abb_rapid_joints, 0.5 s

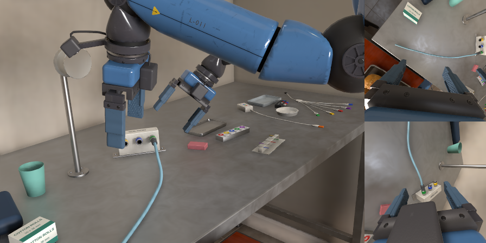R joints 12 2 90 27 -58 -132, 584 -231 128, 63 27 -73, 67 29 68, 94. L joints -6 21 93 9 -103 -172, 586 126 229, 17 -18 -97, -3 -98 17, 94. Torso joints 832. Camera 370 717 434, 19 -93 -31, -98 -18 -6
T_ROB_R: MoveAbsJ [11.7,2.4,90.0,27.4,-58.0,-132.3], vmax, fine, tool0;
T_ROB_R: g_MoveTo 93.6;
T_ROB_L: MoveAbsJ [-6.2,21.0,92.9,9.2,-102.6,-171.8], vmax, fine, tool0;
T_ROB_L: g_MoveTo 94.0;
Set_torso [831.6];

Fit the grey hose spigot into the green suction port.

Stop;
